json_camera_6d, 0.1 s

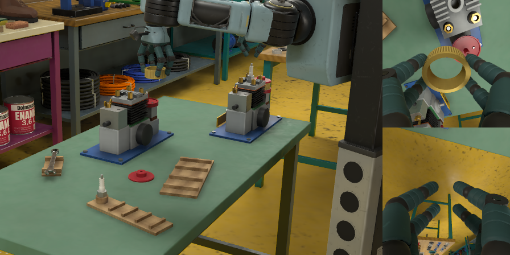R 218 -275 2176, 4 81 58, -97 -10 21, 19, tips 19 -18 131, 19 17 131, -19 17 131, -19 -17 131. L -108 -174 1824, -3 95 32, -67 -25 70, 48, tips 19 32 131, 19 -32 131, -19 -33 131, -19 33 131. Base. Camera 648, 3 -95 -32
{"right": {"position": [0.218, -0.275, 2.176], "rotation": [-0.232, 0.571, -0.788, -0.972, -0.104, 0.210], "gripper": 0.019, "thumb": [0.019, -0.018, 0.131], "index": [0.019, 0.017, 0.131], "middle": [-0.019, 0.017, 0.131], "ring": [-0.019, -0.017, 0.131]}, "left": {"position": [-0.108, -0.174, 1.824], "rotation": [-0.745, 0.192, -0.638, -0.666, -0.251, 0.702], "gripper": 0.048, "thumb": [0.019, 0.032, 0.131], "index": [0.019, -0.032, 0.131], "middle": [-0.019, -0.033, 0.131], "ring": [-0.019, 0.033, 0.131]}, "base": [0.000, 0.000, 0.000]}

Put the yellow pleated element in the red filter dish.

{"right": {"position": [0.218, -0.275, 2.176], "rotation": [-0.232, 0.570, -0.788, -0.972, -0.104, 0.210], "gripper": 0.018, "thumb": [0.019, -0.018, 0.131], "index": [0.019, 0.017, 0.131], "middle": [-0.019, 0.017, 0.131], "ring": [-0.019, -0.017, 0.131]}, "left": {"position": [-0.134, -0.158, 1.867], "rotation": [-0.623, 0.231, -0.747, -0.781, -0.228, 0.581], "gripper": 0.033, "thumb": [0.018, 0.026, 0.130], "index": [0.019, -0.024, 0.130], "middle": [-0.019, -0.023, 0.130], "ring": [-0.019, 0.024, 0.130]}, "base": [0.000, 0.000, 0.000]}
